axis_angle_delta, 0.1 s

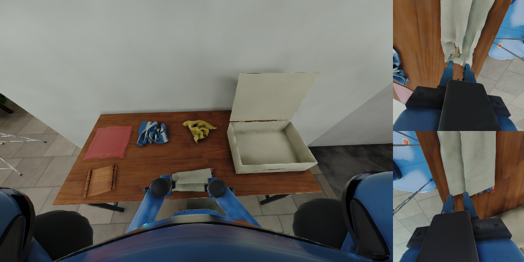R 292 -96 52, 26 0 -97, 97 0 26, 25. L 310 138 88, 31 0 -95, -95 0 -31, 26. Base. Camera 104 -3 858, 60 -3 -80, -4 -100 0

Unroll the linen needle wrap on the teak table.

right position: 1.8 0.0 0.4; rotation: -0.03 1.00 0.00 3.6
left position: 0.0 0.0 0.0
base: 0.0 0.0 0.0
